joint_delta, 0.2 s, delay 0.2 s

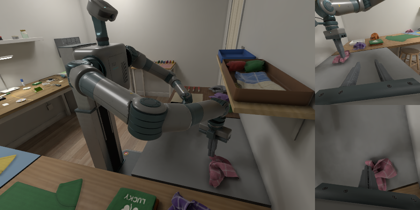R joints 82 32 -99 86 -96 77 -7, 665 -183 813, 1 0 -100, 89 -46 0, 1. L joints 44 43 -75 105 -52 30 -81, 499 -13 838, -1 -97 -26, -100 1 0, 55. Torso joints 694. Camera 591 -769 1377, -27 85 -46, 96 28 -5

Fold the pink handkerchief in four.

R504563494621487505499501 L500500500500500500501500
